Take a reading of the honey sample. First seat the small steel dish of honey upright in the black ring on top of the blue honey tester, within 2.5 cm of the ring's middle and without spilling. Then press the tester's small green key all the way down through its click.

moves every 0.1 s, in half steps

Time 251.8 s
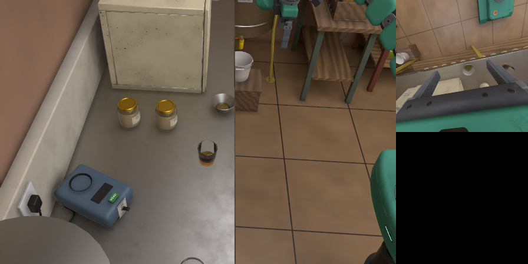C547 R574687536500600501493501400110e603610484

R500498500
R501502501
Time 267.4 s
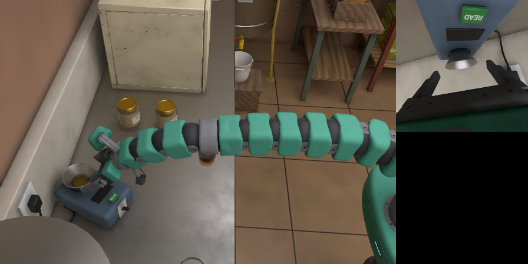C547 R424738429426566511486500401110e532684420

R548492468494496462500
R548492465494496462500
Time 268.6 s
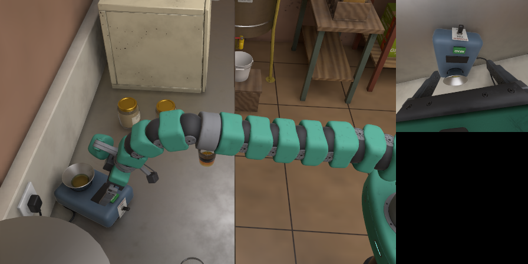C547 R438737418452588506489500401110e530680415

R501514499500500500460
R501522499500500500460
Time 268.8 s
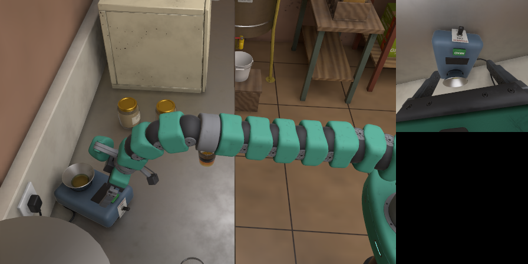C547 R438739418452588506489500401096e530681415

R503524500
R503522500500500500460
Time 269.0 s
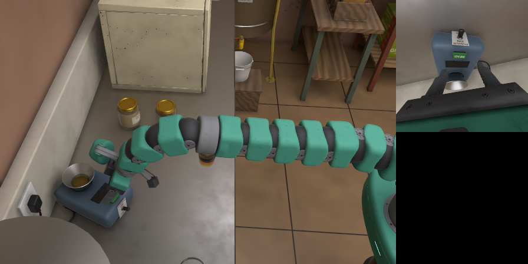C547 R438742418452588506489500401070e530682415

R503522500500500500460
R501520499500500500460e497518503
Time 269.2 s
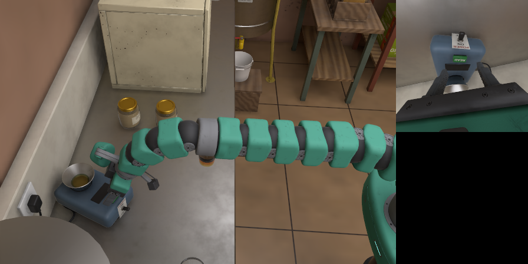C547 R438745418453588506489500401052e530683415

R501516501499500501460
R500514500499500501463
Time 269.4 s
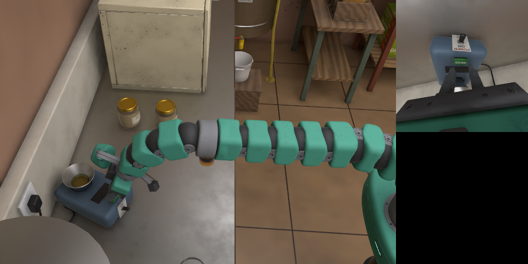C547 R438747418452588505489500401025e530685416

R501512499
R501510499
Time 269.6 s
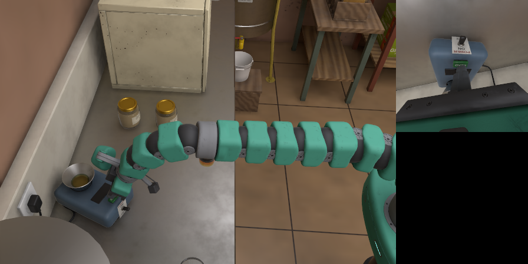C547 R438749418452588505489500401000e530686416

R501508499
R500506500
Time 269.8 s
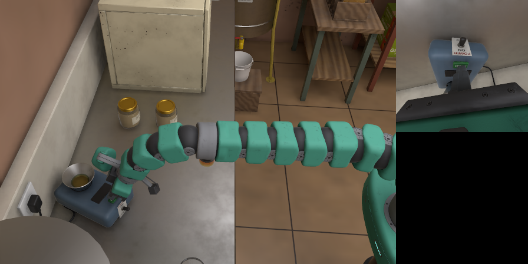C547 R438750418452588505489500401000e530686416

R500504500
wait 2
R500480500500500500540
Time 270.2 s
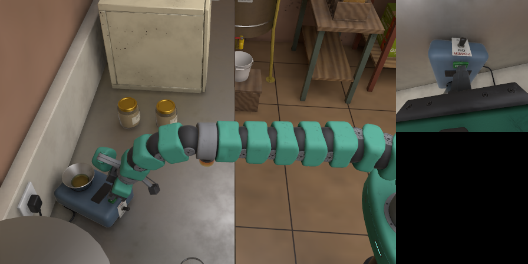C547 R438750418452588505489500401000e530686416

R503454500500500500540
R511424499500500500540
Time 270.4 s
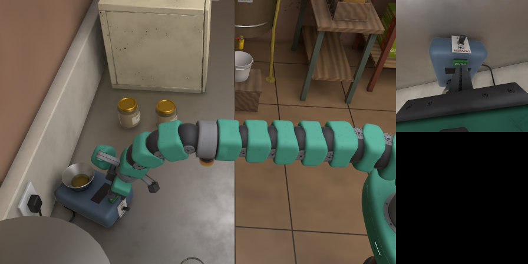C547 R438746418452588505489500401019e530684416

R523410499500500500540
R538416496500500500540e531418504
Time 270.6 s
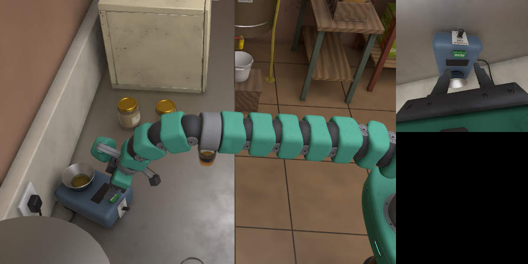C547 R439739418452587505489500401054e533676416

R549430496501500499540e541418499
R547452496500500497530
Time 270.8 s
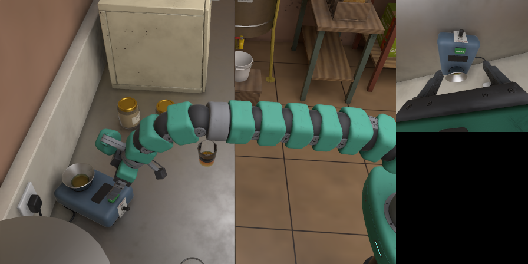C547 R445730417451587506489500401099e537667416

R535466497
R520482499
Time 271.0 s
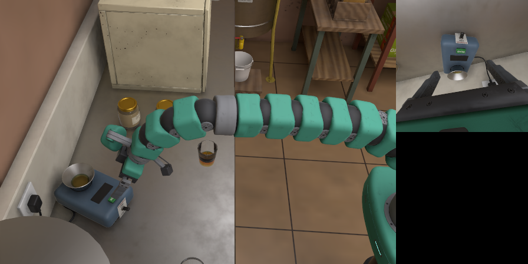C547 R448727417452587506489500401110e541662415

hold
hold
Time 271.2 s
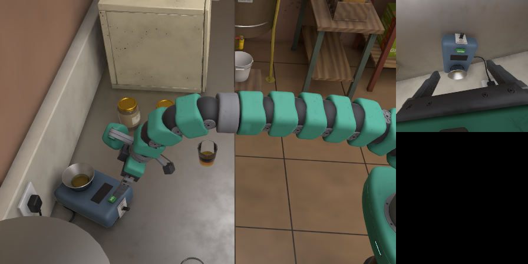C547 R449725417452587505489500401110e541661415

hold
R503498500
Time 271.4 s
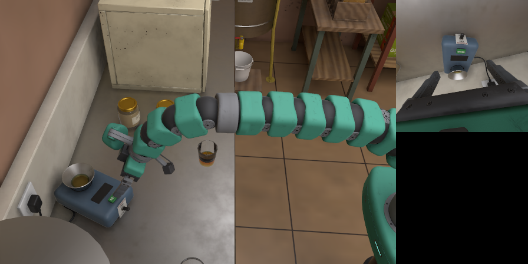C547 R449726417452588505489500401110e541661415

hold
hold
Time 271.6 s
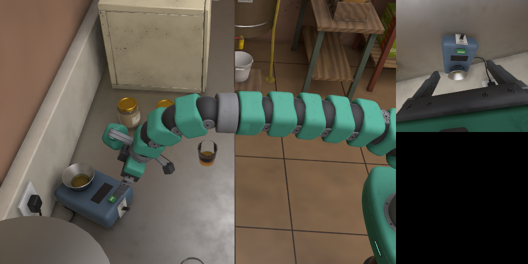C547 R449726417452588505489500401110e541661415

hold
hold
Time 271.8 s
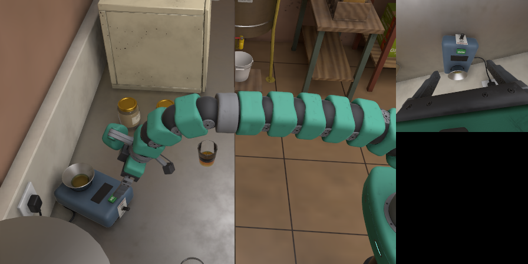C547 R449726417453588505489500401110e541661415

hold
hold
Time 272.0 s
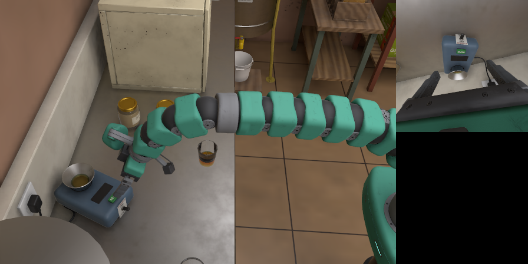C547 R449726417453588505489500401110e541661415

done
